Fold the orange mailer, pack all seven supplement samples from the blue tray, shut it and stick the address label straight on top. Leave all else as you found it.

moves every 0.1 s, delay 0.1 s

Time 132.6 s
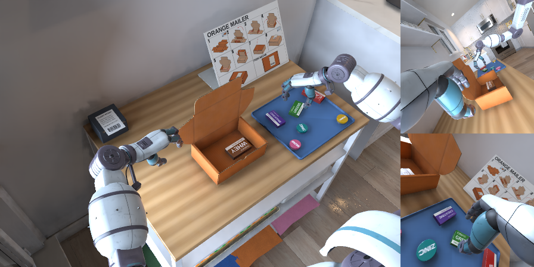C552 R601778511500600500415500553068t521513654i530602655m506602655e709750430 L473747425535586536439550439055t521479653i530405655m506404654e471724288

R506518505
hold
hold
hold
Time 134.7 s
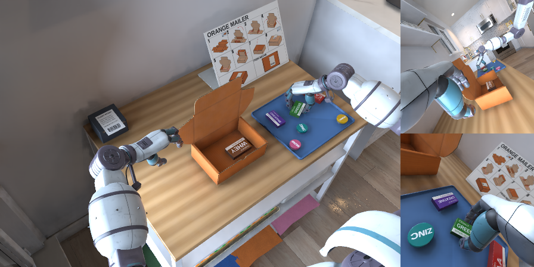C552 R604792514500600500414500551040t521523653i530582655m506584654e709752426 L473747425535586536439550439055t521479653i530405655m506404654e471724288

hold
R499499500t502522496
R499487500500501500500
R498474499500502500500
R492466493500503500500
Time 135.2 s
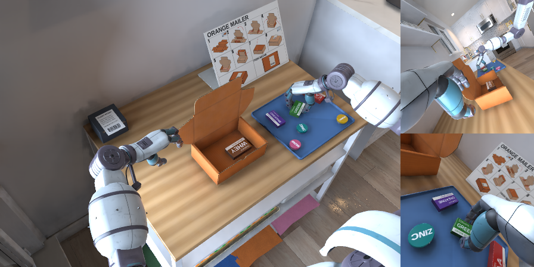C552 R604791514500600500414500552039t521524653i529583655m505584654e709752427 L473747425535586536439550439055t521479653i530405655m506404654e471724288

R483469483500504500500
R471476473500505500500
R463483467500505500500
R459488464500505500500
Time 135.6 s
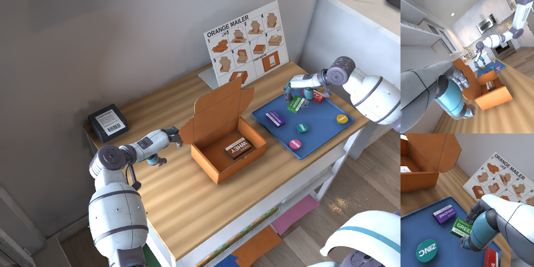C552 R595777506500600500418500557039t521524653i529583655m505584654e705753428 L473747425535586536439550439055t521479653i530405655m506404654e471724288

R459488464500505500500e470517495
R460488464499505500500
R460488464499505500500
R460490464500505500500
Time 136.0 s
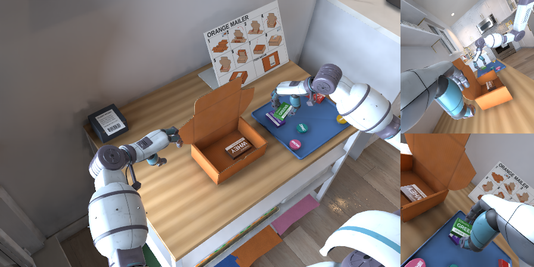C552 R580773493500600500422500563039t521524653i529583655m505584654e695758427 L473747425535586536439550439055t521479653i530405655m506404654e471724288

R459492463500505500500
R459494463500505500500
R458497463500505500500
R458499464500505500500
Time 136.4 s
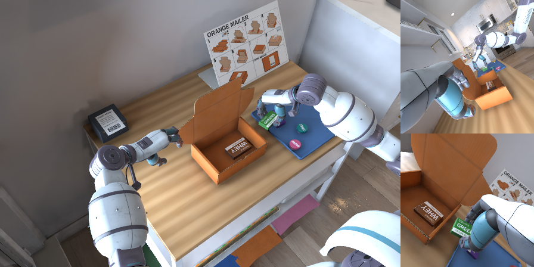C552 R561769476500600500428500569039t521524653i529583655m505584654e676765424 L473747425535586536439550439055t521479653i530405655m506404654e471724288

R457500465500505500500
R456501468500505500500
R454502469500505500500
R454503469500505500500
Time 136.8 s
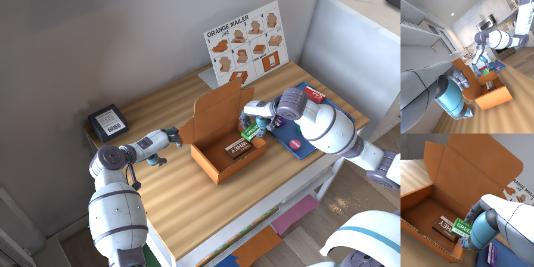C552 R545769464500600500433500574039t521524653i529583655m505584654e662769420 L473747425535586536439550439055t521479653i530405655m506404654e471724288

R454502469500504500500e456502489
R454503468500504500500e463494502
R455504471500505500500e468487512
R465514482500504500500e480488514
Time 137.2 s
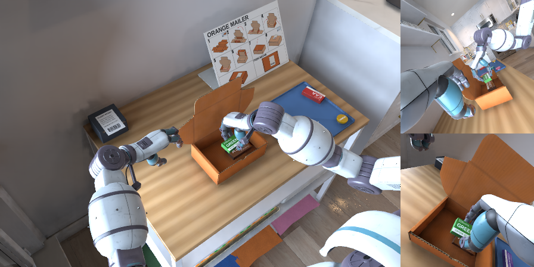C552 R526770451500600500438500578039t521524653i529583655m505584654e644769417 L473747425535586536439550439055t521479653i530405655m506404654e471724288

R476525493e492496504
R490537499e504505495
R497539500500500501500e511508490
R502536501e513508491
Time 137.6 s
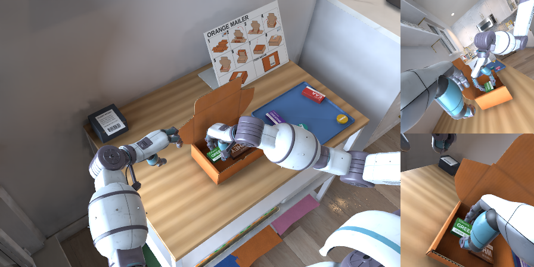C552 R515779446501600500441501581039t521524653i529583655m505584654e638767419 L473747426535586536439550439055t521479653i530405655m506404654e471724288

R502527501e510506493
R501515501e506504496
R500505500e503501498
hold
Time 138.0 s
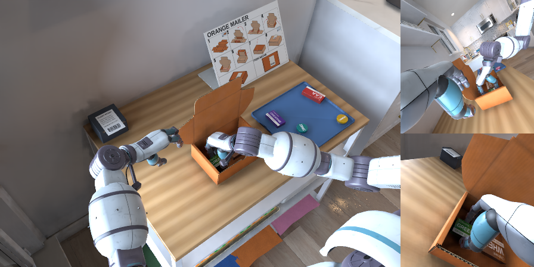C552 R515791446501600500441500581039t521524653i529583655m505584654e642769416 L473747425535586536439550439055t521479653i530405655m506404654e471724288

hold
R501503500t501516497i500490497m500496499
R500504500t500505499i500496499m500499499
Rt500499500i500501500m500501500
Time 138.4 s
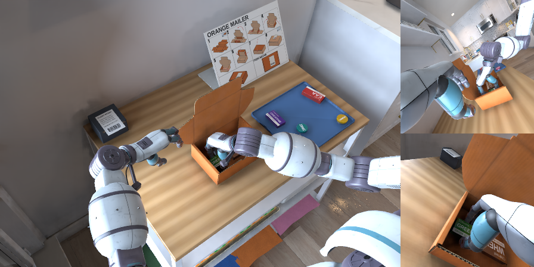C552 R515792446500600500441500581040t521524653i530583655m505584654e642769416 L473747425535586536439550439055t521479653i530405655m506404654e471724288

hold
R500499500i500501500m500501500
R500498500t501500500i500501500m500501500
R500497500t500498500i500503500m500503500
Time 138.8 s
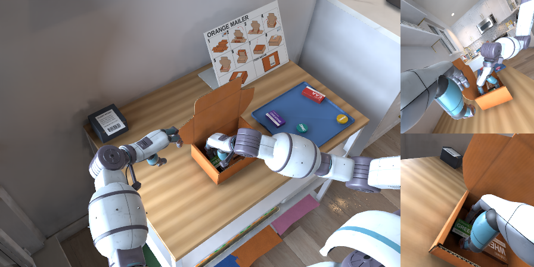C552 R515792446500600500441500581043t521521653i530585655m505586654e642769416 L473747425535586536439550439055t521479653i530405655m506404654e471723288

R500493500t500494500i500509500m500508500
R500478500t500492500i500513500m500511500
R500463500t500491500i500513500m500512500
R504453498t500495500i500509500m500509500e490491512
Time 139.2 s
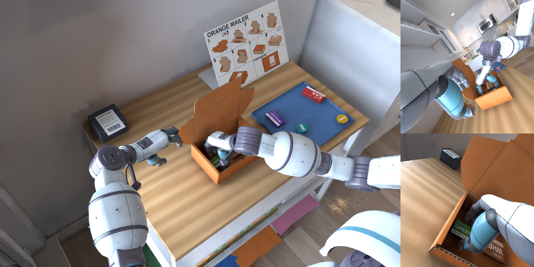C552 R515786446500600500441500581060t521515653i530596655m505595654e640768417 L473747425535586536439550439055t521479653i530405655m506404654e471723288

R511454498500498500500t500498500e497490516
R528469512500489500500t501501500
R545486529500481499500t501502500
R557496539499477499500t500502500
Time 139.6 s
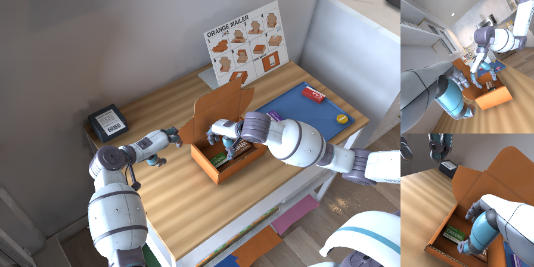C552 R520771447499600501436499577070t521512653i530602655m505602654e642765423 L473747425536586536439551439055t521479653i530405655m506404654e471724288

R558497540499476500500
R557497539499475500500
R556498538499475500500
R554498541499476500500
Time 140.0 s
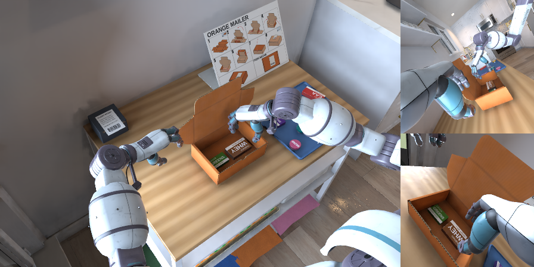C552 R543769462500600501414500551068t521514653i530602655m505602654e671758434 L473747426535586536439550439055t521479653i530405655m506404654e471724288

R553502544499476500500
R552504547499476500500
R552505547499476500500
R551505547499476500500
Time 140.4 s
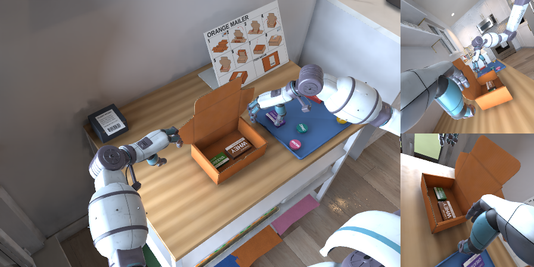C552 R565770479500600501402500518068t521514653i530602655m505602654e694745442 L473747425535586536439550439055t521479653i530405655m506404654e471724288

R551507547499476499500
R550507547499476499500
R550507547500476499500
R550508547500476500500
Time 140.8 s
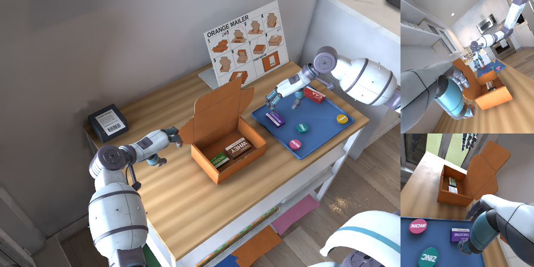C552 R588772500500600500402500478068t521514653i530602655m505602654e705732448 L473747425535586536439550439055t521479653i530405655m506404654e471724288

R551508546500476499500
R551508546500476499500
R551508546500476498500
R550508546500476498500
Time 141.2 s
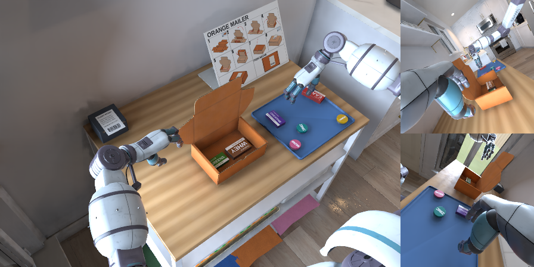C552 R607775516499600501413499450068t521514653i530602655m505602654e703727452 L473747425535586536439550439055t521479653i530405655m506404654e471724288

R547509543500477498500
R535516532500484498500
R520522518500491498500
R508517506
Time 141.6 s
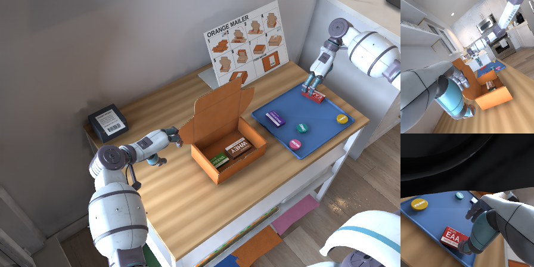C552 R626780534498600499433498425068t521514653i530602655m505602654e691721460 L473747426535586536439550439055t521479653i530405655m506404654e471724288

R503506502501499498500
hold
hold
hold
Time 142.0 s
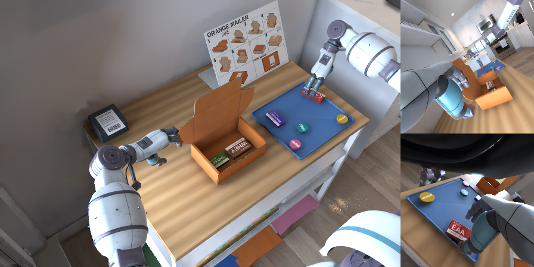C552 R627783535500600500435500424068t521514653i530602655m505602654e691721461 L473747425535586536439550439055t521479653i530405655m506404654e471724288

hold
R500506500
R499511500
R499514499
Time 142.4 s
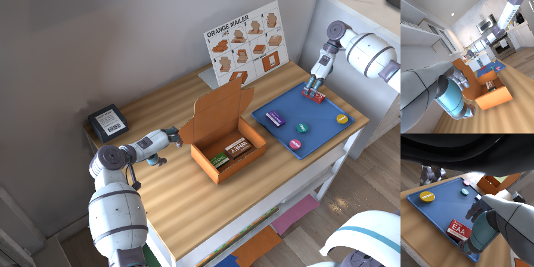C552 R627785535500600500435500424068t521514653i530602655m505602654e690721461 L473747425535586536439550439055t521479653i530405655m506404654e471724288

R498512499
R496508496
R494503493
R493500492
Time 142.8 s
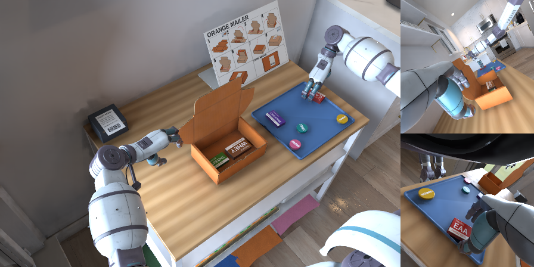C552 R625789533500600500435500424068t521514653i530602655m505602654e689723460 L473747426535586536439550439055t521479653i530405655m506404654e471724288

R493500492
R493501491
R493501491
R493501492
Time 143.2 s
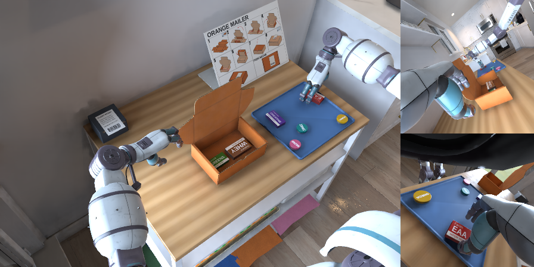C552 R623789530500600500435500424069t521513653i530602655m505602654e691725459 L473747425535586536439550439055t521479653i530405655m506404654e471724288

R494500493
R500495500
R507490507
R507490508
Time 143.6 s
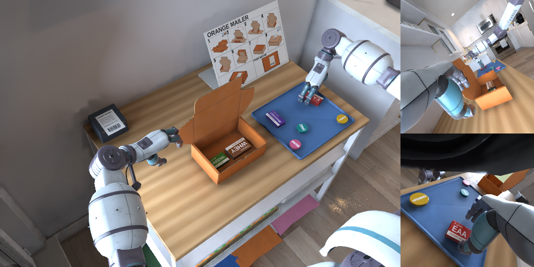C552 R622788529500600500435500424069t521513653i530602655m505602654e692726458 L473747425535586536439550439055t521479653i530405655m506404654e471724288

hold
hold
hold
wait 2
R500502501500499500500t500503500i500497500m501497501
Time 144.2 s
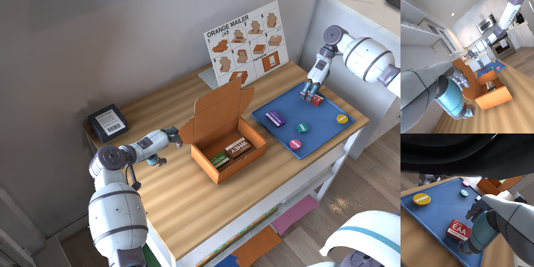C552 R623786530500600500435500424069t521514653i530602655m505602654e691724459 L473747425535586536439550439055t521479653i530405655m506404654e471724288

R499506501t500505500i500496500m501495501
R499511500i500496500m500495500
R500515500t500504500i500495500m500494500
R500513500t500504500i500495500m500494500
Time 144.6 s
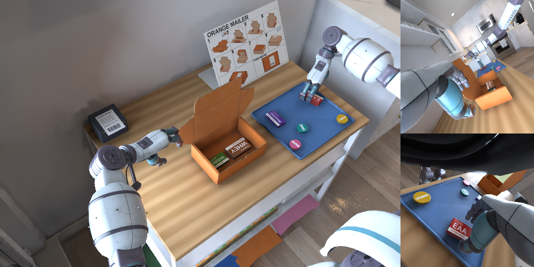C552 R623788530500600500436500423061t521517653i530599655m506598655e690725459 L473747425535586536439550439055t521479653i530405655m506404654e471724288

R500507500t500504500i500494500m500495500
R501503500t500504500i500494500m500494500
Rt500504500i500494500m500494500
Rt500504500i500494500m500494500
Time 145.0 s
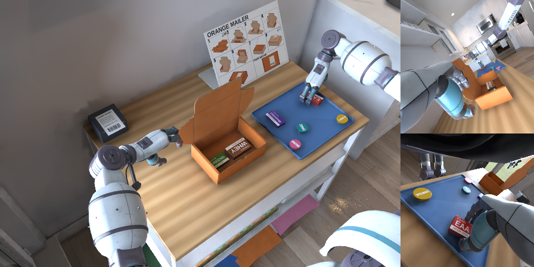C552 R623792530500600500436500423050t521522653i529592655m506591655e689726458 L473747425535586536439550439055t521479653i530405655m506404654e471724288

R500500500t500504500i500493500m500494500
Rt500499500i500493500m500499500
Rt500501499i500498499m500498499
Rt500509498i500495498m500497498
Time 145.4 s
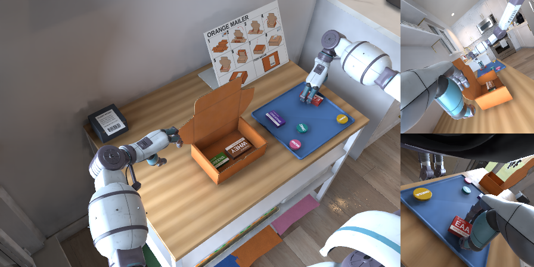C552 R623792530500600500436500423043t522523654i529586655m506586655e689726458 L473747425535586536439550439055t521479653i530405655m506404654e471724288

Rt501518497i500492498m500495498
Rt501522496i500488497m500494498
Rm500493498
hold
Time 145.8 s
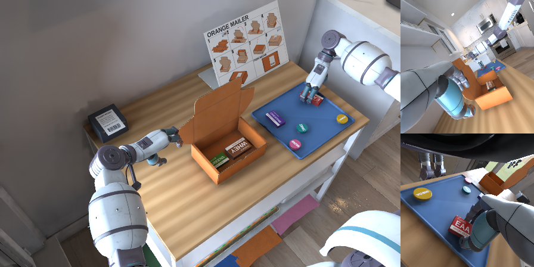C552 R623792530500600500436500424040t521526653i530585655m506586654e689726458 L473747425535586536439550439055t521479653i530405655m506404654e471724288

Ri500488497
R500498500
R500487500500503500500
R499474499500507500500
R495468495500513500500e523494496
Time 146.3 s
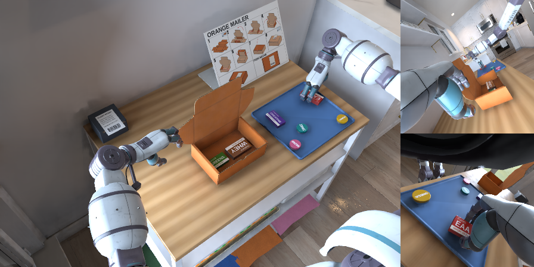C552 R623788530500600500433500425039t521526653i530585654m506586654e690725458 L473747426535586536439550439055t521479653i530405655m506404654e471724288

R488471488500517501500
R478480480500520501500
R469488473500520501500
R465494469500520501500
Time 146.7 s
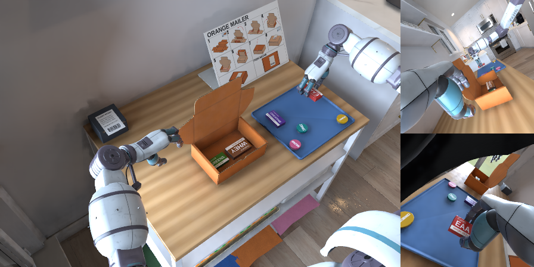C552 R615778523501600501415501447039t521526653i530585654m506586654e702726454 L473747425535586536439550439055t521479653i530405655m506404654e471724288

R464494468500520501500
R464494468499521502500
R465493468499521502500
R465494468500520502500
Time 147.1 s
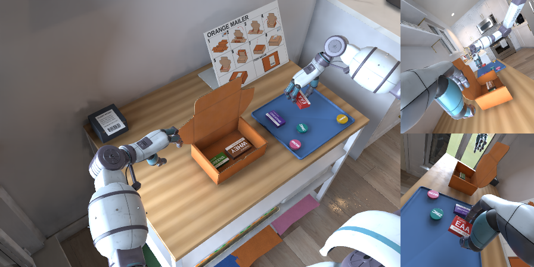C552 R602775512501600500404501471039t521526653i530585654m506586654e706729449 L473747425535586536439550439055t521479653i530405655m506404654e471724288

R464494468500520502500
R464495468500520501500
R464494468500520501500
R464494468500520501500
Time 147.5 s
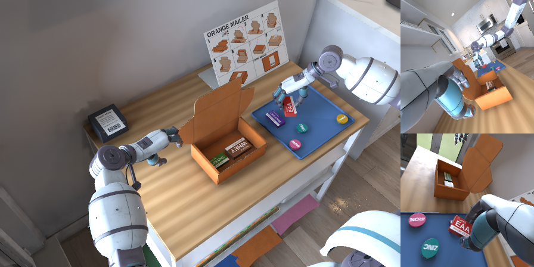C552 R587773499501600500400501500039t521526653i530585654m506586654e708734446 L473747425535586536439550439055t521479653i530405655m506404654e471724288

R465494468500520502500
R465494468501520501500
R464495468500520501500
R464495468500520501500
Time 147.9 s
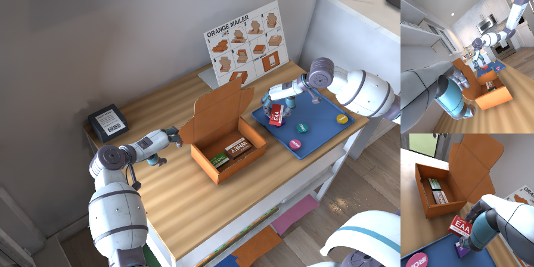C552 R572770486501600500404501529039t521526653i530585654m506586654e703740443 L473747425535586536439550439055t521479653i530405655m506404654e471724288

R464498468500520500500
R464499468501520500500
R464499469501520500500
R463500470500520500500
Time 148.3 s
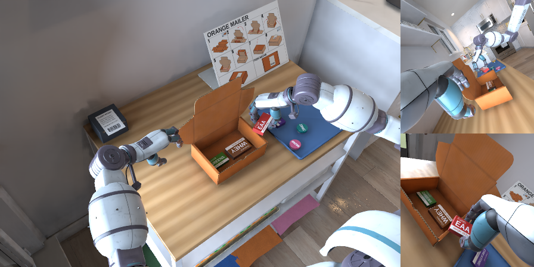C552 R556769471500600500419500558039t521526653i530585654m506586654e684754437 L473747425535586536439550439055t521479653i530405655m506404654e471724288

R461503473500520500500
R460506476501519500500
R462510479501517499500
R474524489500511499500
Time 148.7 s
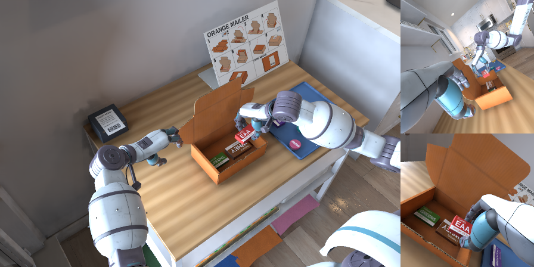C552 R542770462499600500436500576039t521526653i530585654m506586654e667761432 L473747425535586536439550439055t521479653i530405655m506404654e471724288

R488537499
R498539503e508506492
R501530502
R501517501501500500500
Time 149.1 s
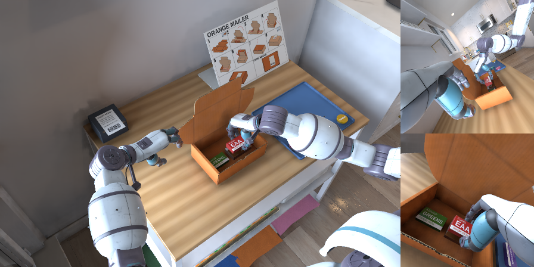C552 R536783461500600500441500581039t521526653i530585654m506586654e661765426 L473747425535586536439550439055t521479653i530405655m506404654e471724288

hold
Rt502519496
hold
R501501501t502515498i500491498m500495499
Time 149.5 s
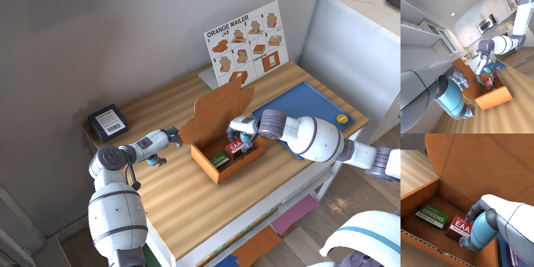C552 R536786461500600500441500581039t521526653i530585654m506586654e662766425 L473747425535586536439550439055t521479653i530405655m506404654e471724288

R501503501t500505500i500497500m500498500
R500504500t499500500i500501500m500501500
Rt500499500
Ri500501500
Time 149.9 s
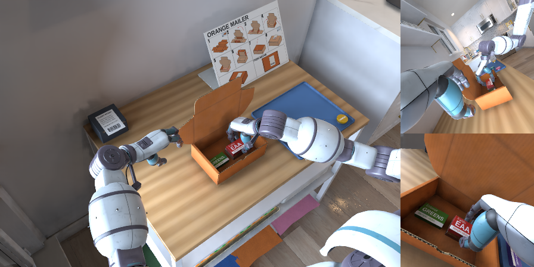C552 R537787461500600500441500581043t521524653i530587655m506587655e662766425 L473747425535586536439550439055t521479653i530405655m506404654e471724288

Rt500499500m500501500
R500499500t500498500i500503500m500503500
R500497500t500494500i500508500m500509500
R500492500t500491500i500511500m500511500
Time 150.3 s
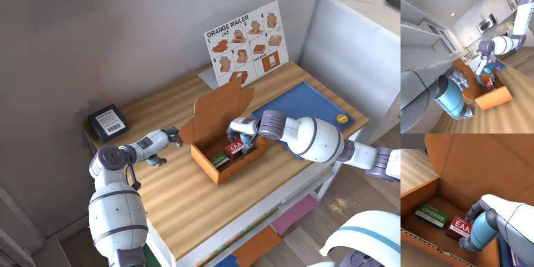C552 R537787461500600500441500581047t521522653i530589655m506589655e662766425 L473747425535586536439550439055t521479653i530405655m506404654e471724288

R500476500t500490500i500512500m500511500
R503461500500498500500t500495500
R515460505500488500500t500499500
R530469511500477499500
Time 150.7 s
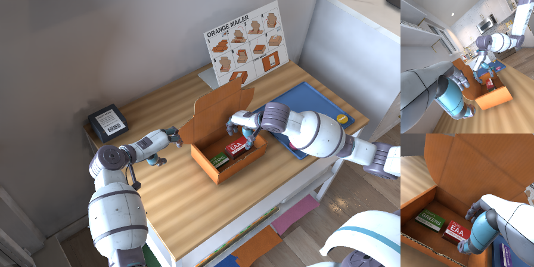C552 R539774462500600501436499577069t521513653i530602655m506602655e663763429 L473747425535586536439550439055t521479653i530405655m506404654e471724288

R543482522499467499500
R548491529499460500500
R547498535499458500500
R543501537499459500500
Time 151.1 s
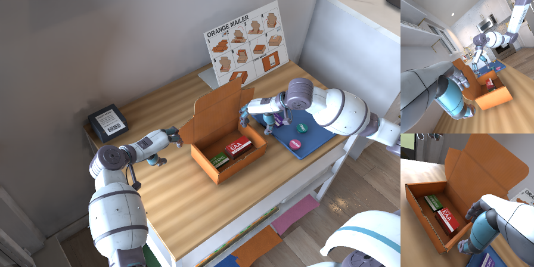C552 R557769472501600502406500534068t521514653i530602655m506602655e688748441 L473747426535586536439550439055t521479653i530405655m506404654e471724288

R538504538498460500500e536457526
R535507539498462500500e521464522
R532511541498463500500
R528517541499463500500
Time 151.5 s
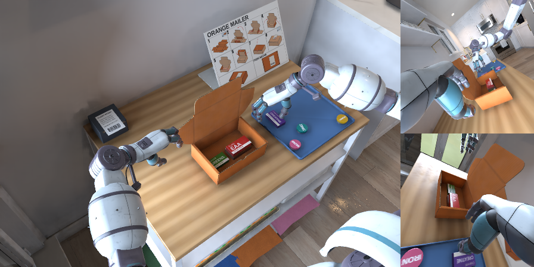C552 R572772487501600501402501478068t521514653i530602655m506602655e697734450 L473747425535586536439550439055t521479653i530405655m506404654e471723288

R522522537499466500500
R514528526499476499500
R508527515499486499500
R504517506
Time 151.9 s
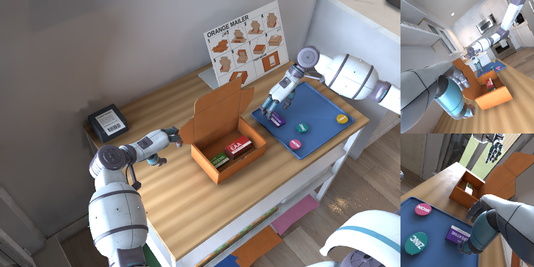C552 R579782499500600500417499445068t521514653i530602655m506602655e690733454 L473747426535586536439550439055t521479653i530405655m506404654e471724288

hold
hold
hold
R499509501t500504500i500498500m500497500
